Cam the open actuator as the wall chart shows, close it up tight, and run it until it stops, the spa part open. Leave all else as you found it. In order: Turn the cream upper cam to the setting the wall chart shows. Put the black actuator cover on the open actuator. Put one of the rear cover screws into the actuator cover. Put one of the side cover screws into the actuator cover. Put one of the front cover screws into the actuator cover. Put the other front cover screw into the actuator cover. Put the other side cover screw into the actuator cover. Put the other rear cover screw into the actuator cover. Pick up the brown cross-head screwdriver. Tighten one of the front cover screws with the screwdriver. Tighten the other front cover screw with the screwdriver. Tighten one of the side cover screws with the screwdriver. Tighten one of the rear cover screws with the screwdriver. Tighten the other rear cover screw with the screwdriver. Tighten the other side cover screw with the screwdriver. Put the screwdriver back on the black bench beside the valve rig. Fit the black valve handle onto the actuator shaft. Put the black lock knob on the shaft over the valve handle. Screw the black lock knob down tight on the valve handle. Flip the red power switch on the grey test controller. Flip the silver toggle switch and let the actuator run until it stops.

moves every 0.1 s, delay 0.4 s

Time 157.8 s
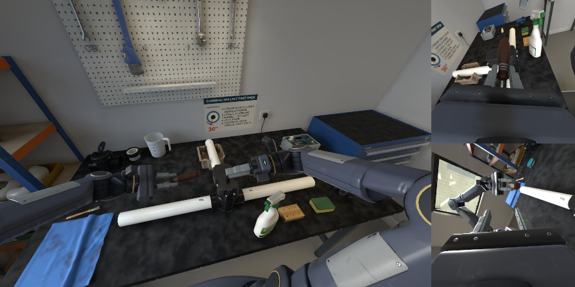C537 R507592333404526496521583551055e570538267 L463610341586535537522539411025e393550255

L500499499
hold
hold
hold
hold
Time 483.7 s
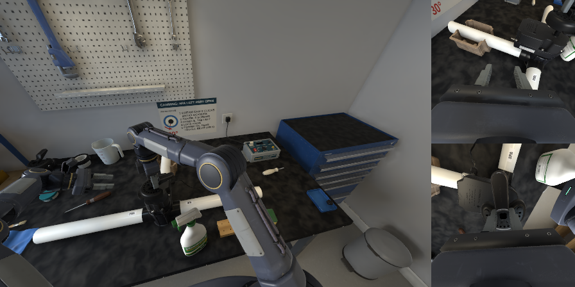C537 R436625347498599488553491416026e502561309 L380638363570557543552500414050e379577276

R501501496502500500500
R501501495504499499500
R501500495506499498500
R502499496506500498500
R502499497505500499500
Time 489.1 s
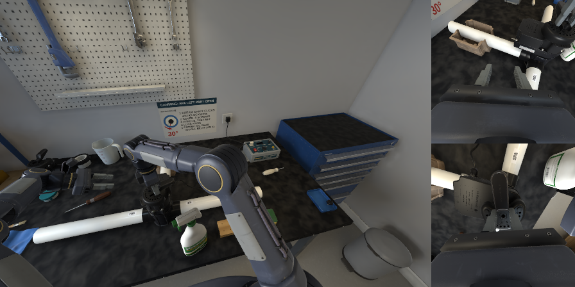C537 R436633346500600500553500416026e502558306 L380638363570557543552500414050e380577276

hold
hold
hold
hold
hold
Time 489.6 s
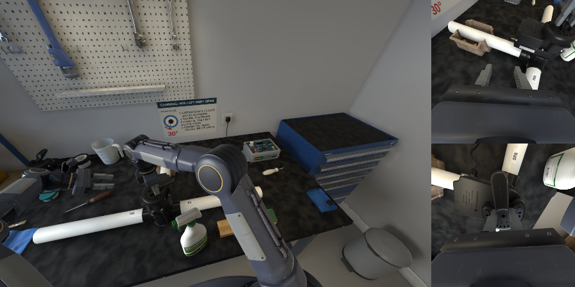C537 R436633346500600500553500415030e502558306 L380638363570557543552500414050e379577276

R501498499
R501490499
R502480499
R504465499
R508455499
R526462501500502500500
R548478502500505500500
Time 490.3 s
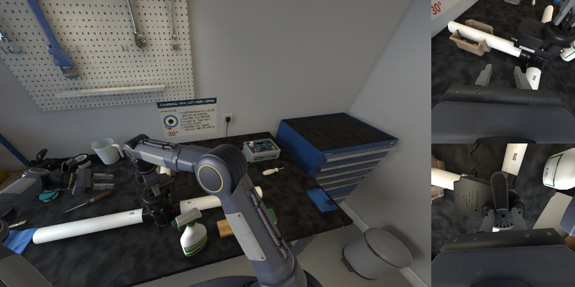C537 R436631346500600500553500416038e502557305 L380638363570557543552500414050e379577276

R563490504500507500500
R566496503500507500500
R564499503499507499500
R565499503499507499500
R566499504500507500500
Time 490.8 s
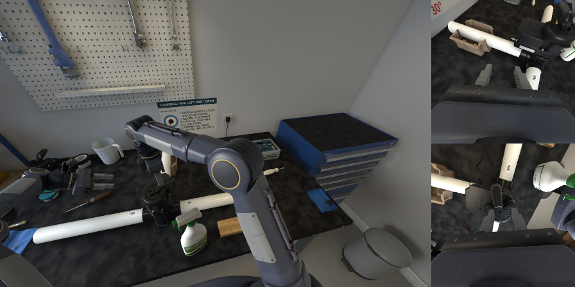C537 R450615347500600500549500413038e518547301 L380638363570557543552500414050e380577276

R567499504500507500500
R567499503500507500500
R564500503500506499500
R566500504500506499500
R565499503500507500500
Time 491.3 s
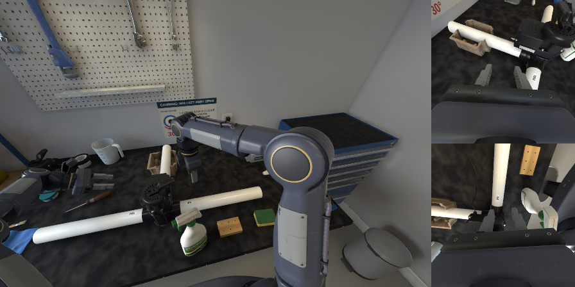C537 R483614349500600500538500407038e541539294 L380638363570557543552500414050e379577276

R565499503500507500500
R564499503500507499500
R566500504500507499500
R566500504500507500500
R566500504500506500500
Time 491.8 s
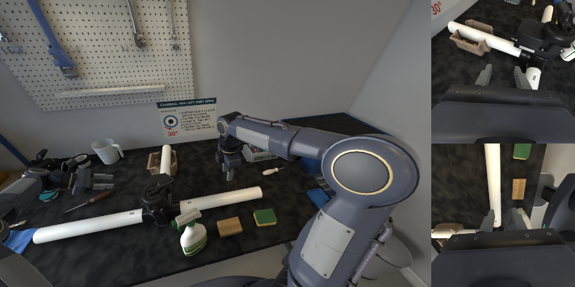C537 R516614350500600500526500404038e558537284 L380638363570557543552500414050e379577276

R565499503500506500500
R564499503500507499500
R564499503500507499500
R564499504500507499500
R565500504500507500500
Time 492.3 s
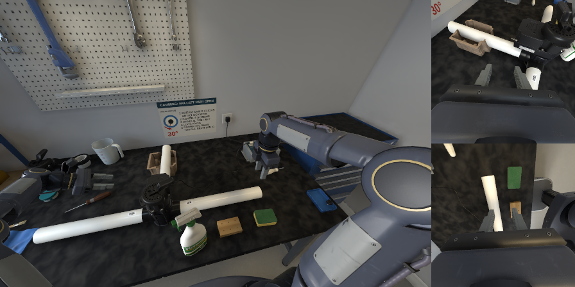C537 R551614352500600500515500401038e566537277 L380638363570557543552500414050e379577276

R565500503500507500500
R565500503500507499500
R564500503500507499500e502509526
R564500503500507500500
R565500504501506500500
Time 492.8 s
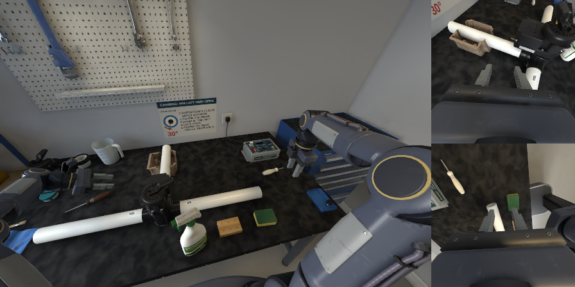C537 R581614354500600500503500400038e567538279 L380638363570557543552500414050e379577276

R564502503501507499500
R562509503500508499500
R560519503500508499500
R551534503500506500500
R539545501
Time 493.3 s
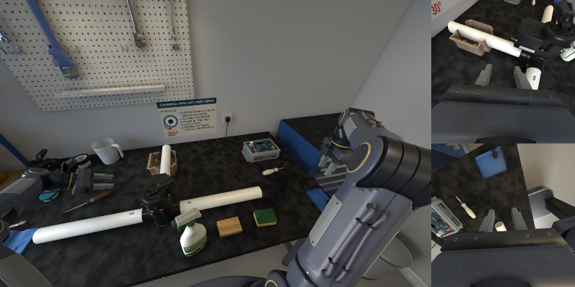C537 R618614356499600500490500400038e572547295 L379638363570557543552500414050e379577276

R524556500
R511561500
R502563500501500499500
R500561500e504518514
R499551499
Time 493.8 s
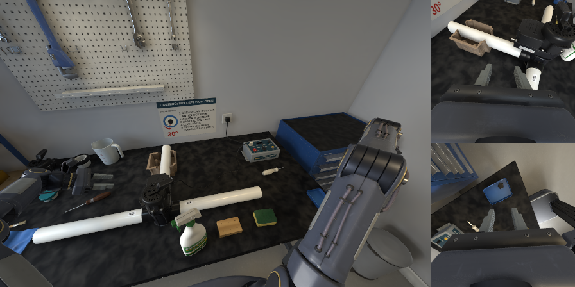C537 R644630357499600499480499402038e585563307 L379638363570557543552500414050e378577276

R499537499
R499520499
hold
hold
hold
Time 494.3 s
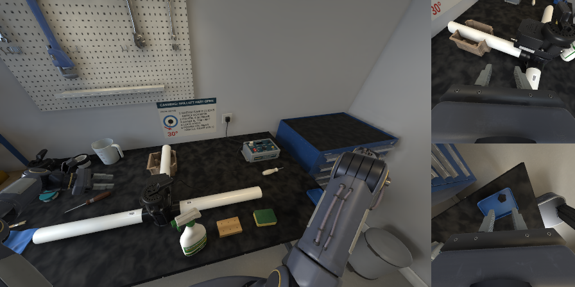C537 R645661357500600499480499402038e589572313 L379638363570557543552500414050e378577276

hold
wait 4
R499499499
hold
R499499499
hold
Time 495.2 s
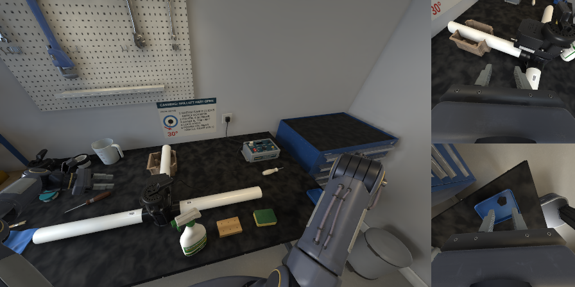C537 R645664357500600500480500402038e589573314 L379638363570557543552500414050e378577276

hold
R502507499500508500500
R504515499500515500500
R505522498500517500500
R505523499501516500500
R503521499501510500500
R501517499
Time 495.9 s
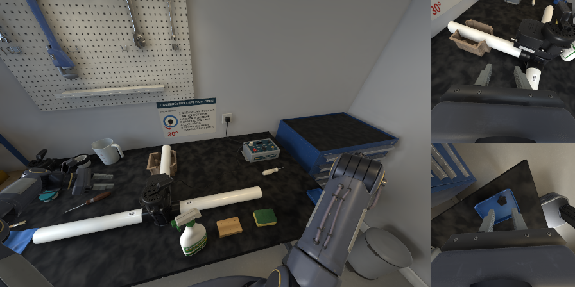C537 R645665357500600500476500403038e589573314 L379638363570557543552501414050e379577276

R500513499500500500500
R500508499
hold
hold
hold
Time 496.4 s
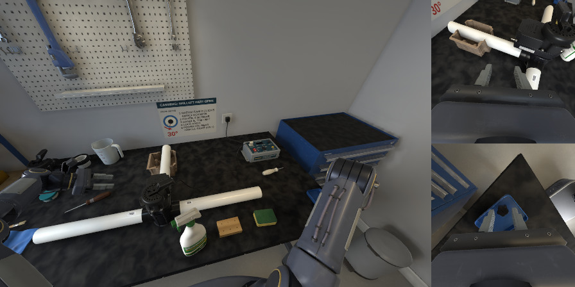C537 R647677357500600500456500410038e591580317 L379638363570557543552500414050e378577276

R499499499500500500462
hold
hold
hold
hold
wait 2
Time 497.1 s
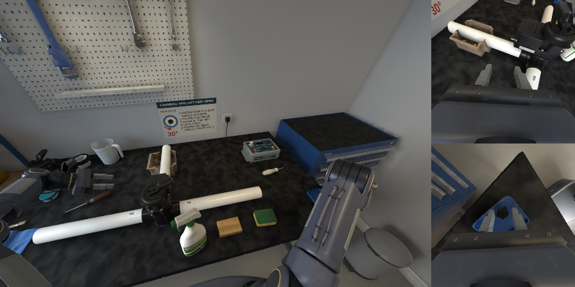C537 R647679357500600500456500410038e592581317 L379638363570557543552500414050e378577276

hold
R500484499
R500467499
R500450499
R500442499
R500436499e490478490
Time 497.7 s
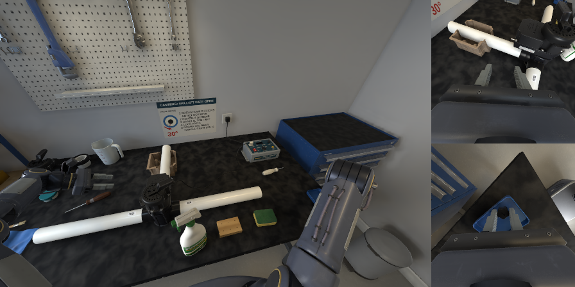C537 R647677357500600500456500410027e591580317 L379638363570557543552500414050e378577276

R499436499e490481491
R498435499e492483491
R496437499
R486441498500499500500
R473447497500498500500
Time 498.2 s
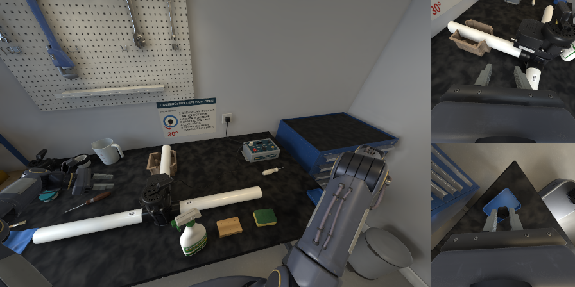C537 R647650357500600500456500410027e588570312 L379638363570557543552500414050e378577276

R458459496500492500500
R446472495500487501500
R440486494500485501500
R439494494499486500500
R436499495499487500500
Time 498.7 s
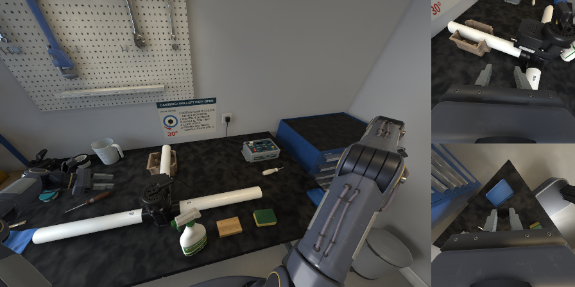C537 R637619357501600500461501408027e579555303 L379638363570557543552501414050e378577276

R436500495500487501500
R438500495500487501500
R438499495500488501500
R437499495500488500500
R438500494500487500500
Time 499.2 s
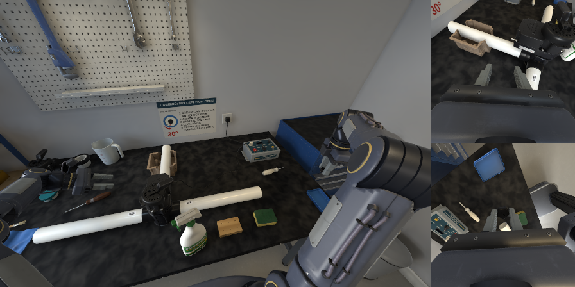C537 R607615355501600500482500402027e569543290 L380638363570557543552500414050e379577276

R438500495500487500500
R439500495500488501500
R437500495499487501500
R438500495500487501500
R436500495500487501500
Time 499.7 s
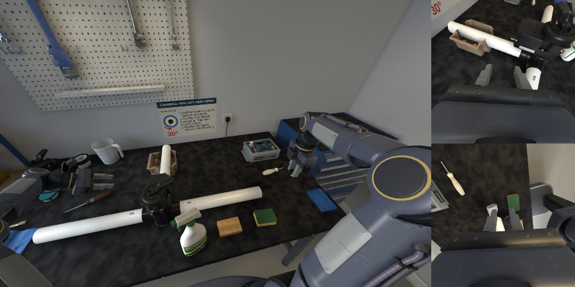C537 R575615353501600500506500400027e567538277 L380638363570557543552500414050e379577276

R438499494500488501500
R437499494500488500500e482499514
R437500494500487500500e478499516
R437500495500487501500
R438500495500487501500
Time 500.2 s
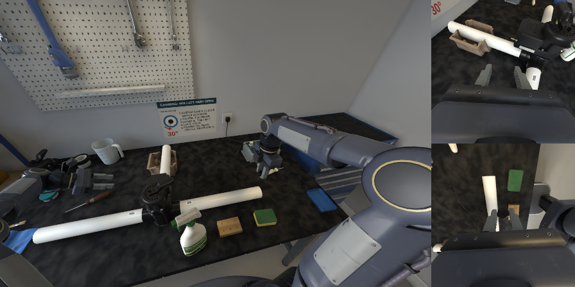C537 R538615351500600500530500405027e563537279 L380638363570557543552500414050e379577276

R437499495500487501500
R439500495500488500500
R437500495500487500500
R438500495500487501500
R439499495500488501500
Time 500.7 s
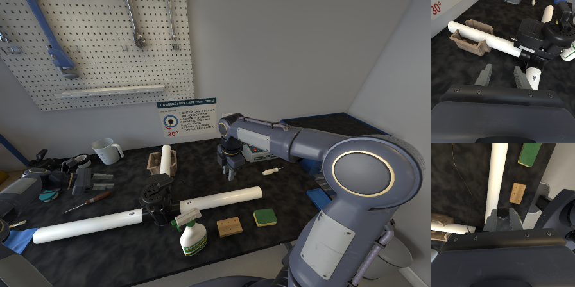C537 R508616349500600500550500413027e553537286 L380638363570557543552500414050e379577276

R439500495500488501500
R437500494500487501500
R439500495501487501500e453517511
R438499495501487501500
R440501495500488501500
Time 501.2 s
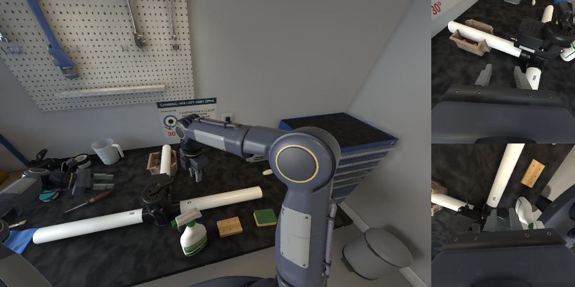C537 R475616348500600500568499427026e536541296 L380638363570557543552500414050e379577276

R449507496500490500500
R459514496500491500500
R477518497
R494519499
R502515500
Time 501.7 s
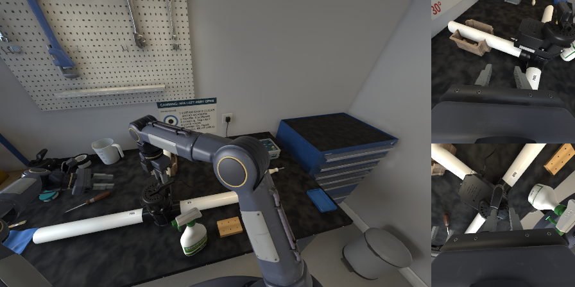C537 R443616346500600499583499444026e512551303 L380638363570557543552501414050e379577276

R502509499
R501503499
hold
R502500499
hold
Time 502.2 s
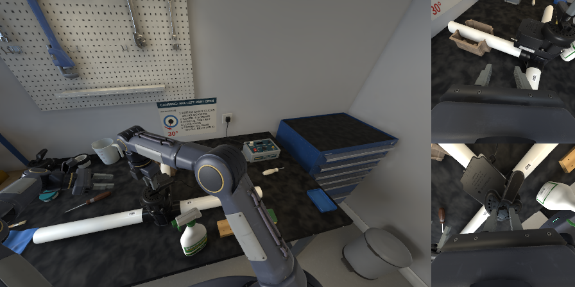C537 R434625345500600499586499449026e502558305 L380638363570557543552500414050e379577276

hold
hold
hold
hold
R503499499
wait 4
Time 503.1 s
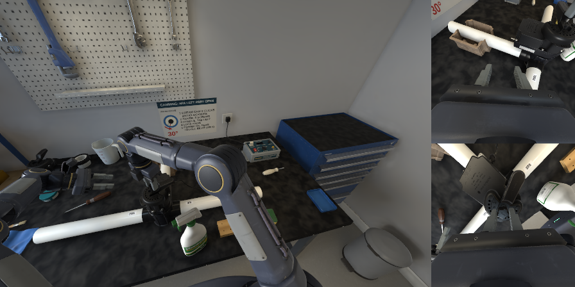C537 R434626345500600500586499449026e502558306 L380638363570557543552500414050e379577276

R501500499
R501501499501500500500
hold
R502501499
R502502500
R502502500
R501502499
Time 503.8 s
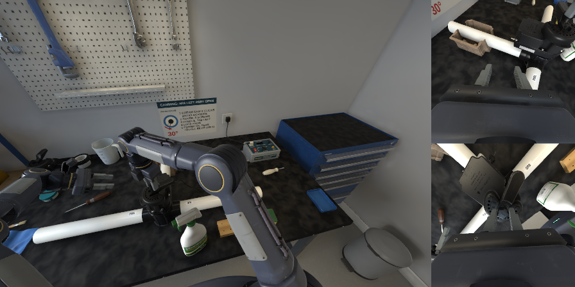C537 R435626345501600500586500449026e502558305 L380638363570557543552500414050e379577276

R501502499
R501503499
R501499499
hold
hold
hold
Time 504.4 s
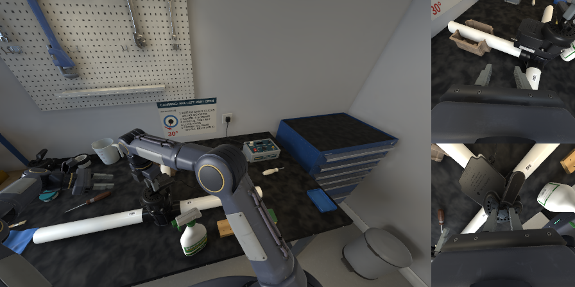C537 R435627345500600501586500449026e502558306 L380638363570557543552500414050e379577276

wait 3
R502498499
R502497499
R502497498
hold
hold
R501500499
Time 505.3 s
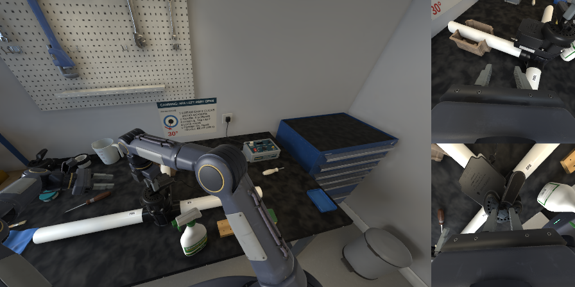C537 R435627345501600500586500449026e502558305 L380638363570557543552500414050e379577276

R501501499
R502502499
R502502499
R502502499500500501500
R501502499
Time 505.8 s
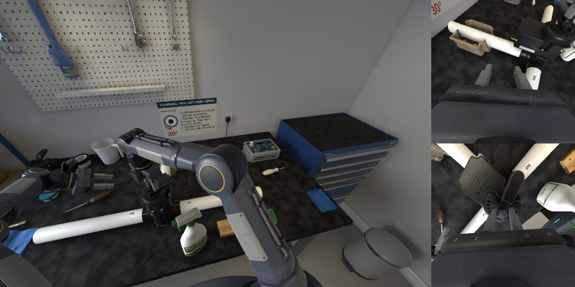C537 R435626345500600500586500449026e502558305 L380638363570557543552500414050e379577276

R501502499
R501502499
R502502499
R502499499
hold
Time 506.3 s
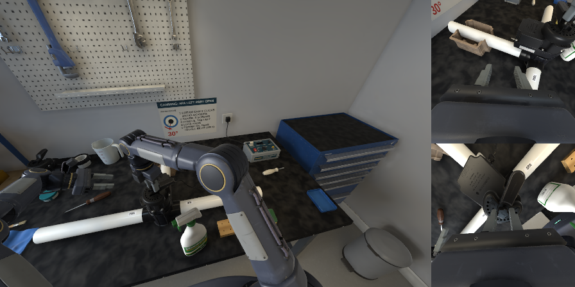C537 R435628345500600500586500449026e503558305 L380638363570557543552500414050e379577276

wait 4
R502500499
R502501499500503499500
R502502500500517499500
R502502500500533500500
R502502500500542500500
R502502500499544499500
R503502500499544500500
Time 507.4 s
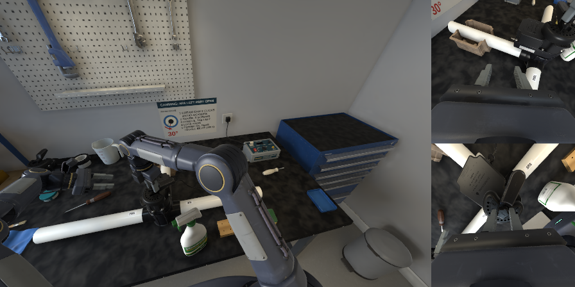C537 R435628345500600500584500445026e502558306 L380638363570557543552500414050e379577276

R503502499500541500500
R503501499500526499500
hold
hold
hold
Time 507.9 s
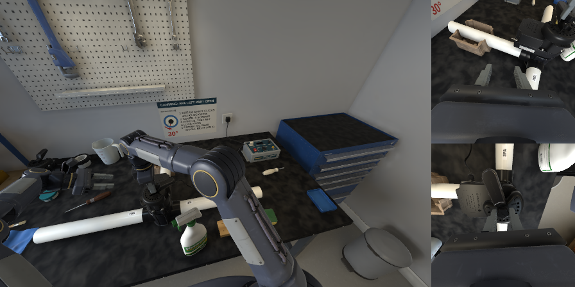C537 R435628345500600500519500402026e500557302 L380638363570557543552500414050e380577276

R502499499500500500500
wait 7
R501499499500500500510
R501499499500500500509
hold
hold
hold
hold
R502498499
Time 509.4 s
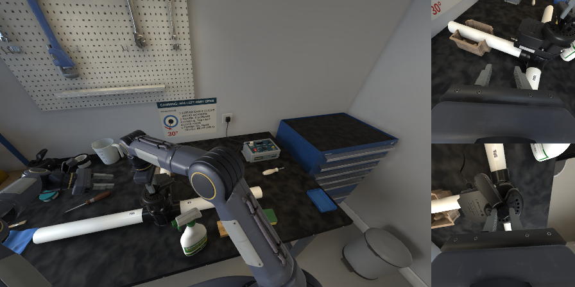C537 R434628345500600500510500400032e499557301 L380638363570557543552500414050e379577276

R502492499
R502487499
R502490499
hold
hold
R501499499500498500465
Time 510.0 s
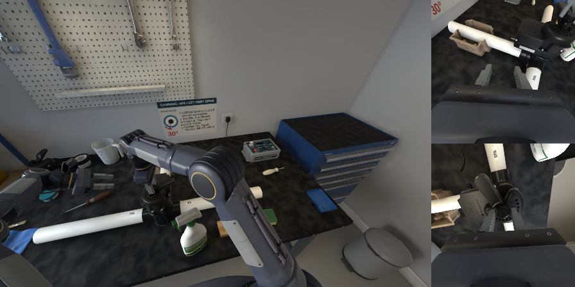C537 R435627345500600500510500400035e499557301 L380638363570557543552500414050e379577276

R501499499500487500500
R502500499500474500500
R502500499500461500500
R502500499500451500500
R501499500500447500500
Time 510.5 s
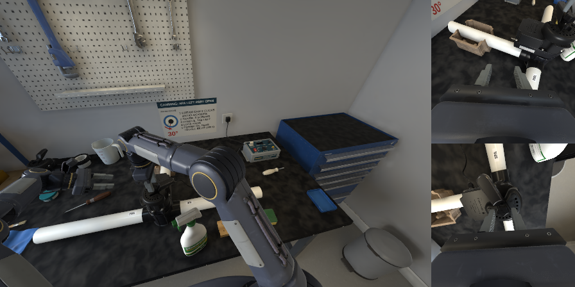C537 R435625345500600500511500401035e499557301 L380638363570557543552500414050e379577276

R502500500500447500500
R502500499500448500500
R502500499500447501500
R501499499500446501500
R501499499501447500500
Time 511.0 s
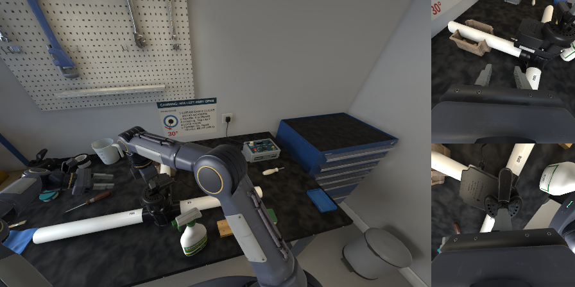C537 R435625345500600500579499439000e502558306 L380638363570557543552500414050e379577276

R501500499501446500500
R502500499500448500500
R502500500500457500500
R501499500500469500500
R501499499500484500500
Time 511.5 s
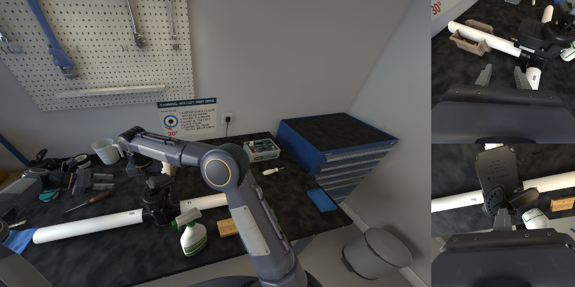C537 R435625345500600500598500520000e505560309 L380638363570557543552500414050e379577276

R502499499500494500500
hold
hold
R501502499500501501500
R501505499500505501500
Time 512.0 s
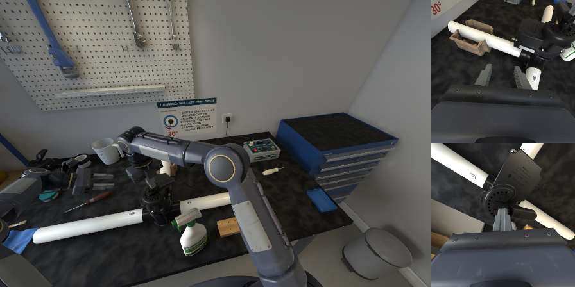C537 R435625345501600500564499577000e506561313 L380638363570557543552500414050e379577276

R501505499500525501500
R501506499500547500500
R501506499500560500500
R501506499500562500500e491496489
R501506499500562500500e491496488
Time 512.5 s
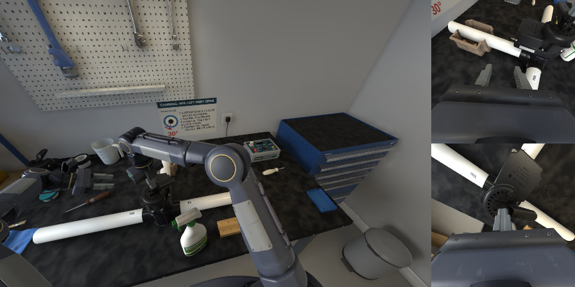C537 R435626345500600500566500575000e507561313 L380638363570557543552500414050e379577276

R501506499500563500500e491497489
R501506499500562500500e491499490
R501506499500562500500
R501506499500563500500
R501506499500562500500
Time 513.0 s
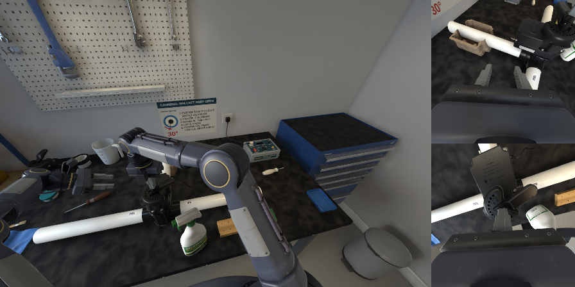C537 R435626346500600501597500475000e503558307 L380638363570557543552500414050e379577277

R501506499500562500500
R501506499500562500500
R501506499500563500500
R501506499500562499500
R501506499500561499500
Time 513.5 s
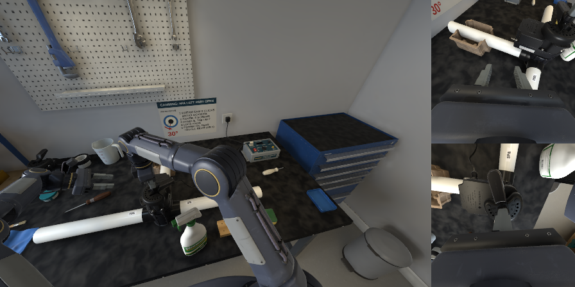C537 R435626346500600500531500405000e500557303 L380638363570557543552500414050e379577277

R501506499500563500500
R501506499500563500500e488502488
R501506499500564500500e487503488
R501506499500563500500e488504489
R501506499499563500500
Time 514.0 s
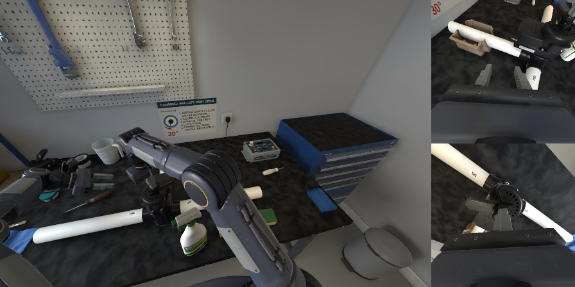C537 R435626346501600500429501430000e496557298 L380638363570557543552500414050e379577277

R502506499499563500500
R502507499500563499500
R502507499500563499500
R501507499500562500500
R501507499500563500500
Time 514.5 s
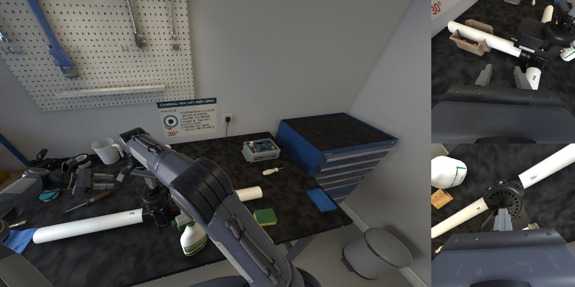C537 R434626346500600500405500533000e491557292 L380638363570557543552500414050e379577277

R501507499499564500500
R501507499499564500500
R501506499500558500500e488508490
R501503499500537500500e491506492
R501499499500512500500
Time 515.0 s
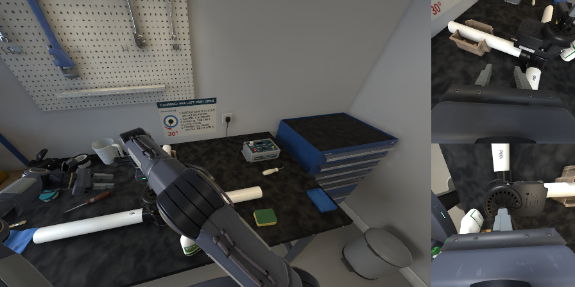C537 R434626346500600500487500599000e486559287 L380638363570557543552501414050e379577277

R501499498500478500500
R501499498500453501500
R502499499500441501500
R502499499500439500500
R501499499500438500500
